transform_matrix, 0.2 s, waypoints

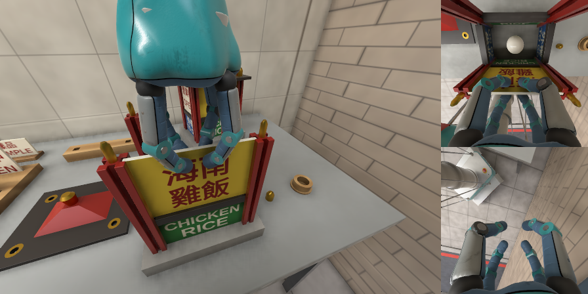R 273 -399 323, 0 0 -100, 8 -100 0, 37, tips 0 -25 123, 25 0 124, 0 25 123, -25 0 123. L 279 83 210, 0 0 -100, 97 -23 0, 21, tips 0 18 123, 17 0 123, 0 -17 123, -17 0 123. Base. Head 15 35. Camera 162 23 308, 79 21 -57, 26 -97 0
right matrix: 0.996 0.084 0.002 0.273 0.084 -0.996 0.002 -0.399 0.002 -0.001 -1.000 0.323; gripper: 0.037; thumb: 0.000 -0.025 0.123; index: 0.025 0.000 0.124; middle: 0.000 0.025 0.123; ring: -0.025 0.000 0.123
left matrix: 0.226 0.974 -0.001 0.279 0.974 -0.226 0.000 0.083 0.000 -0.001 -1.000 0.210; gripper: 0.021; thumb: 0.000 0.018 0.123; index: 0.017 0.000 0.123; middle: 0.000 -0.017 0.123; ring: -0.017 0.000 0.123
base: 0.000 0.000 0.000
head: 0.261 0.612

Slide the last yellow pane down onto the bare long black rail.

right matrix: 0.996 0.084 0.002 0.272 0.084 -0.996 0.002 -0.398 0.002 -0.001 -1.000 0.323; thumb: 0.000 -0.026 0.123; index: 0.026 0.000 0.123
left matrix: 0.227 0.974 -0.008 0.278 0.974 -0.227 -0.003 0.083 -0.005 -0.007 -1.000 0.211; gripper: 0.025; index: 0.019 0.000 0.123; middle: 0.000 -0.020 0.123; ring: -0.019 0.000 0.123
base: 0.000 0.000 -0.001
head: 0.260 0.612
